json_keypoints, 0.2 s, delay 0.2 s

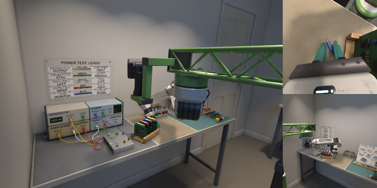R 744 -175 23, -59 -25 -77, -60 77 21, 27. Base. Camera -114 539 548, 82 -53 -24, -54 -84 4
{"arm": {"points": [814.0, -145.0, 115.2, 757.9, -193.2, 17.9, 729.6, -157.2, 27.6]}, "base": [0.0, 0.0, 0.000]}

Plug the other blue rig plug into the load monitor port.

{"arm": {"points": [814.3, -144.7, 113.0, 750.0, -182.7, 18.5, 737.9, -167.3, 22.7]}, "base": [0.2, 0.0, 0.000]}
